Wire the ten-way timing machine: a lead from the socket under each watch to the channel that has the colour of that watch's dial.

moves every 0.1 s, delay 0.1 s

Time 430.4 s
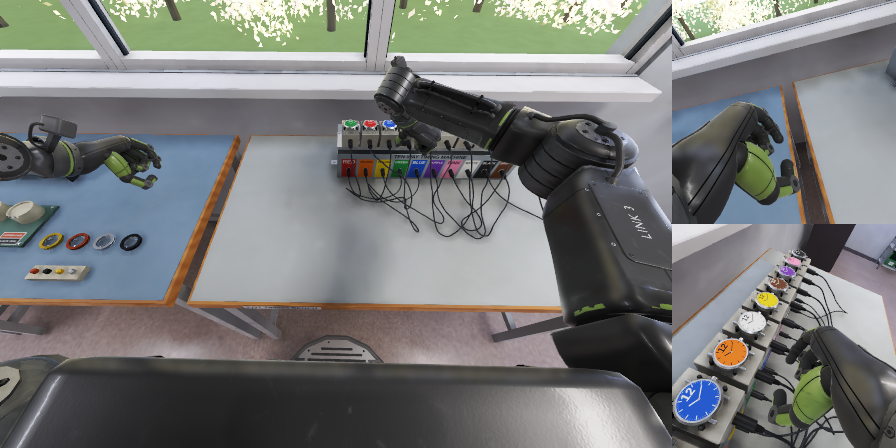C555 R556597383497594535600503501027t515518610i516578612m506543571r490541561l478540555e583552311 L401590347541590514516509402013t517473607i517433608m506456574r490460566l479461559e368547241 E501556

R519486478501482499500t503474510m500501502r500500502l501499504
R521489480501481499500t501483502i501511499m500500501e541492476
R522491480501481499500t499492499r500500502e538492474
R523492479501482499500m500500501r500500502
R524493477501482499500t499499500
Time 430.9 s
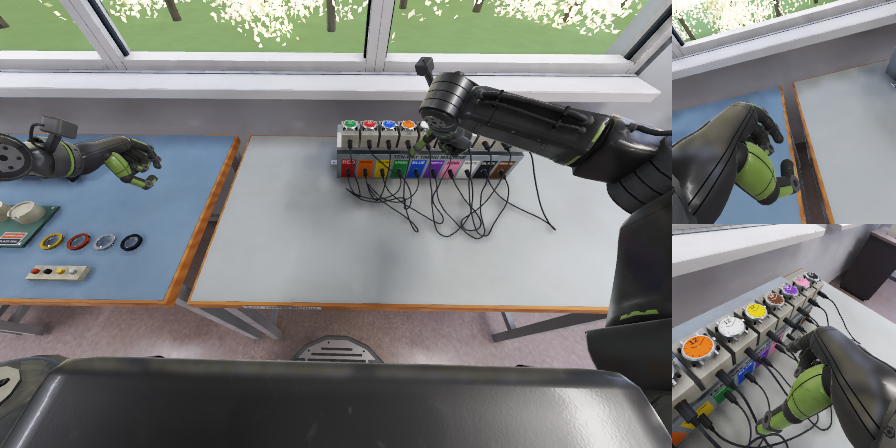C555 R566591372487593535594500534070t515488623i515602625m506543574r490541564l479539559e605547299 L401590347541590514516509402013t517473607i517433608m506456574r490460566l479461559e368547241 E501556

R525492478502482499500r500500502
R527494477502481500500r500499501
R527496477502481500500r500499501
R528496475502482500500
R528497475502482500500
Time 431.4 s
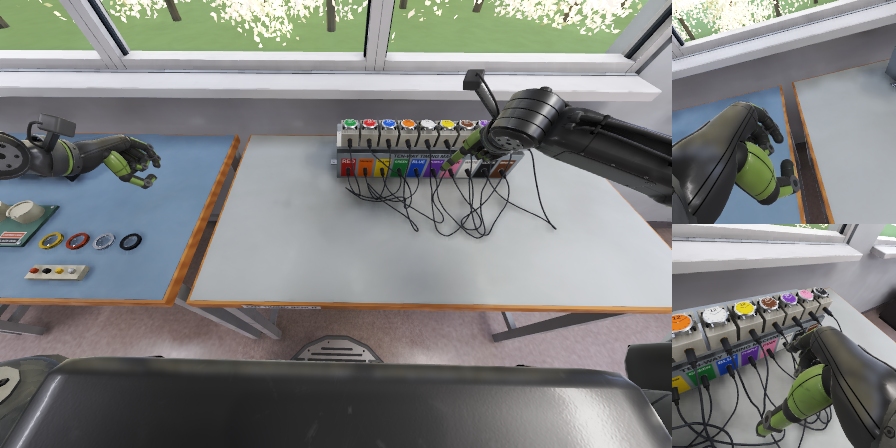C555 R578588360477592532577497564070t515488623i515601625m506544574r490540566l479539559e624548278 L401590347541590514516509402013t517473607i517433608m506456574r490460566l479461559e367547241 E501556

R529498474502482500500
R530500473502481500500
R531501473501481500500
R532501472501481500500
R532502472502481501500
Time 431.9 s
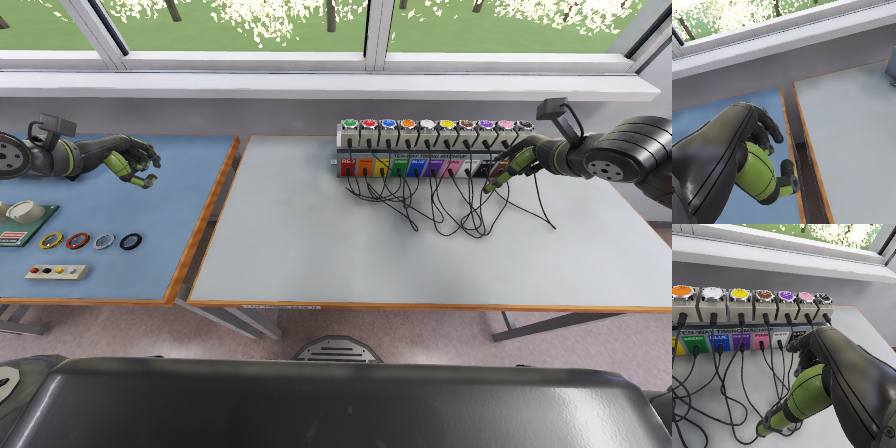C555 R594588346468591525551495586070t515488623i515601625m506544574r490540566l479539559e635550249 L401590347541590514516509402013t517473607i517433608m506456574r490460566l479461559e367547242 E501556

R532503472502482501500
R530503473502484500500
R526503477502486500500
R518503483501489500500
R511502490501493500500
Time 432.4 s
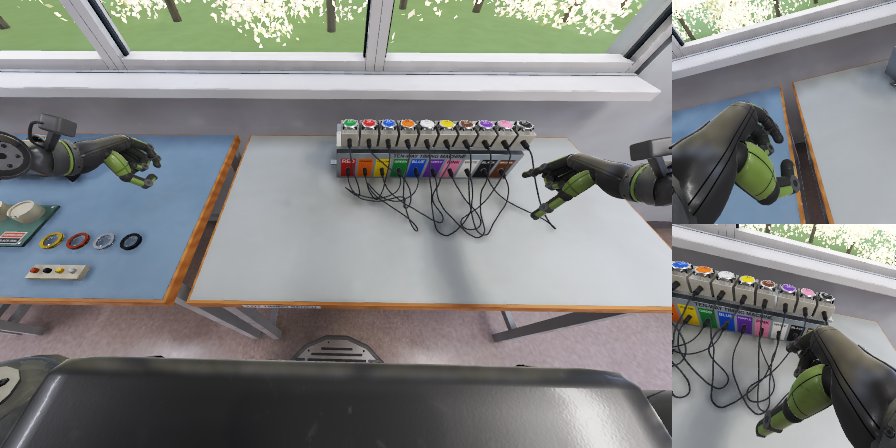C555 R609590333461590518524491597070t515488623i515601625m506544574r490540566l479539559e635550226 L401589348541590514516509402013t517473607i517433608m506456574r490460566l479461559e367547242 E501556

R505500495
R502499498500499500500
hold
R499499500
hold
